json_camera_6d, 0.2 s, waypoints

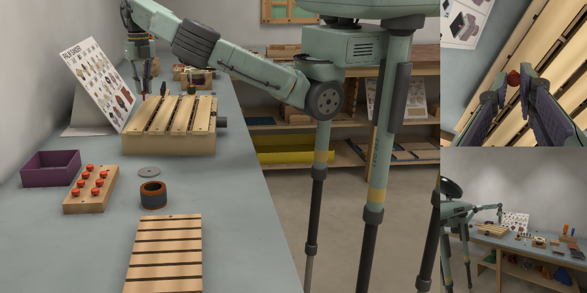R -245 -186 1282, 2 93 37, 85 -21 49, 16. Base. Camera 455, -1 -93 -38
{"arm": {"position": [-0.245, -0.186, 1.282], "rotation": [-0.534, -0.307, 0.788, 0.845, -0.215, 0.489], "gripper": 0.016}, "base": [0.000, 0.000, 0.000]}

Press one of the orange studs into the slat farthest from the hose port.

{"arm": {"position": [-0.239, -0.208, 1.334], "rotation": [-0.599, -0.296, 0.744, 0.801, -0.243, 0.547], "gripper": 0.000}, "base": [0.000, 0.000, 0.000]}
